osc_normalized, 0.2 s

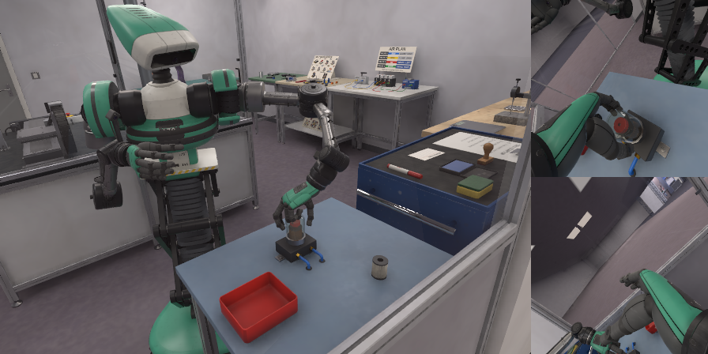R 420 37 353, 16 99 -4, 98 -15 8, 96, tips 15 -12 123, 21 106 124, 4 106 125, -13 107 122, -28 104 102. L 430 334 98, 1 -1 -100, 12 99 -1, 62, tips 15 -8 125, 23 -85 125, 6 -85 125, -10 -40 66, -22 -39 60. Base. Camera 1204 127 611, -90 15 -41, 20 98 -7

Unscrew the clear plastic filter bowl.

[0.000, 0.000, 0.000, 0.000, 0.000, 0.000, -1.00, 0.000, 0.000, 0.000, 0.000, 0.000, 0.000, 0.000, 0.000, 0.000, 0.000, 0.000, 0.000, 0.000, 0.000, 0.000, 0.001, -0.011, 0.001, -0.006, -0.010, -0.652, -0.29, 0.000, 0.000, 0.000, 0.000, 0.000, 0.000, 0.000, 0.000, 0.000, 0.000, 0.000, 0.000, 0.000, 0.000, 0.000, 0.000, 0.000, 0.000]
